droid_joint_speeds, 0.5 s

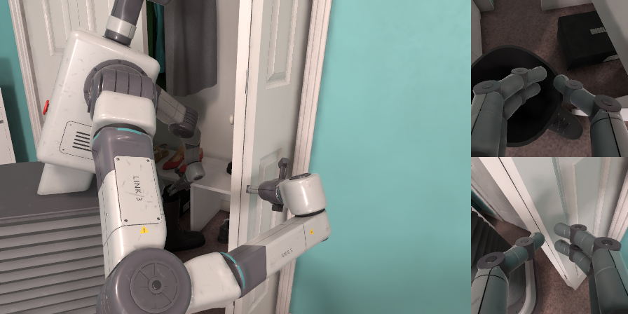R joints 8 55 -5 114 -66 66 -156, 473 -178 747, 5 90 -44, 96 -16 -22, 10, tips 0 -14 146, 12 13 147, -12 13 147. L joints 75 8 126 49 32 31 14, 416 672 337, -34 61 -71, 87 49 0, 12, tips 0 14 145, 12 -12 143, -12 -19 147. Torso joints 90. Camera 87 -883 1153, 37 86 -36, 92 -38 5

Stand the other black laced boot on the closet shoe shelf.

[0.00, 0.00, 0.00, 0.00, 0.00, 0.00, 0.00, 0.91, 0.000, 0.000, 0.000, 0.000, 0.000, 0.000, 0.000, 0.000, 0.000, 0.32, 0.00, 0.43, 0.56, -0.27, -0.80, -0.53, 0.61, 0.000, 0.020, 0.002, 0.000, -0.024, 0.004, 0.000, -0.015, 0.000, 0.000]
